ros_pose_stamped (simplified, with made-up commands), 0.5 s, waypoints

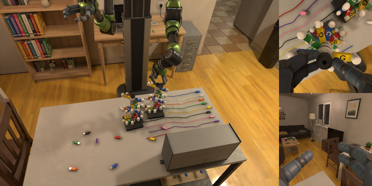R 570 -438 1456, 81 -58 -3, -57 -81 14, 44, tips 0 -31 146, 12 30 147, -12 30 146. L 659 -5 1044, 0 0 -100, -61 -79 0, 20, tips 0 19 144, 12 -19 146, -12 -18 146. Base. Camera 1475 -298 1837, -68 15 -72, 19 98 2
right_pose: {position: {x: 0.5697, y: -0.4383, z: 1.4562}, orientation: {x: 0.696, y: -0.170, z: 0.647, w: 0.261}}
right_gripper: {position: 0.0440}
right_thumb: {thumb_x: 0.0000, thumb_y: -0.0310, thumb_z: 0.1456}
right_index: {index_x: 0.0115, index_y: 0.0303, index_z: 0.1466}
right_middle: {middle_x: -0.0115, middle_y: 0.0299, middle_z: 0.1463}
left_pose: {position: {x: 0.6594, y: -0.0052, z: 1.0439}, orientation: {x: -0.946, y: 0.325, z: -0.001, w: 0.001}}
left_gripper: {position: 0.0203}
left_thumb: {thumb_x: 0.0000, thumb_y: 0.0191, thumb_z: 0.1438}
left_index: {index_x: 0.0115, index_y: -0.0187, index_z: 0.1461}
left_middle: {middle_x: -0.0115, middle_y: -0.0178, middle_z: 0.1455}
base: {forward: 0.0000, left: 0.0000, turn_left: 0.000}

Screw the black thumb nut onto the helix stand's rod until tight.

right_pose: {position: {x: 0.5688, y: -0.4379, z: 1.4567}, orientation: {x: 0.696, y: -0.170, z: 0.647, w: 0.261}}
right_gripper: {position: 0.0442}
right_thumb: {thumb_x: 0.0000, thumb_y: -0.0312, thumb_z: 0.1458}
right_index: {index_x: 0.0115, index_y: 0.0305, index_z: 0.1466}
right_middle: {middle_x: -0.0115, middle_y: 0.0297, middle_z: 0.1462}
left_pose: {position: {x: 0.6601, y: -0.0053, z: 1.0437}, orientation: {x: -0.996, y: -0.087, z: -0.002, w: 0.002}}
left_gripper: {position: 0.0275}
left_thumb: {thumb_x: 0.0000, thumb_y: 0.0229, thumb_z: 0.1438}
left_index: {index_x: 0.0115, index_y: -0.0215, index_z: 0.1462}
left_middle: {middle_x: -0.0115, middle_y: -0.0206, middle_z: 0.1456}
